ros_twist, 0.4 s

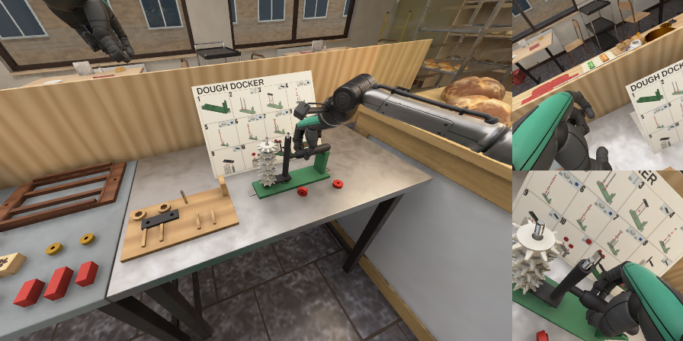R 682 -32 104, -3 2 -100, 86 50 -1, 18, tips 15 30 124, 23 63 125, 6 63 125, -10 43 56, -22 42 51. L 597 343 362, 13 -23 -96, -87 -50 0, 30, tips 15 -16 107, 16 -78 108, 7 -43 74, -10 -40 66, -21 -39 59. Base. Head 10 24. Camera 213 16 419, 75 16 -64, 17 -98 -5

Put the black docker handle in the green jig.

right_twist: {linear: {x: 0.001, y: 0.001, z: -0.013}, angular: {x: 0.00, y: 0.00, z: 0.00}}
right_gripper: {position: 0.003}
right_thumb: {thumb_x: 0.000, thumb_y: 0.000, thumb_z: 0.000}
right_index: {index_x: 0.000, index_y: 0.000, index_z: 0.000}
right_middle: {middle_x: 0.000, middle_y: 0.000, middle_z: 0.000}
right_ring: {ring_x: 0.000, ring_y: 0.000, ring_z: 0.000}
right_little: {little_x: 0.000, little_y: 0.000, little_z: 0.000}
left_twist: {linear: {x: 0.000, y: 0.000, z: 0.000}, angular: {x: 0.00, y: 0.00, z: 0.00}}
left_gripper: {position: 0.030}
left_thumb: {thumb_x: 0.000, thumb_y: 0.000, thumb_z: 0.000}
left_index: {index_x: 0.000, index_y: 0.000, index_z: 0.000}
left_middle: {middle_x: 0.000, middle_y: 0.000, middle_z: 0.000}
left_ring: {ring_x: 0.000, ring_y: 0.000, ring_z: 0.000}
left_little: {little_x: 0.000, little_y: 0.000, little_z: 0.000}
cmd_vel: {linear: {x: 0.000, y: 0.000}, angular: {z: 0.000}}
head: {pan: 0.00, tilt: 0.00}
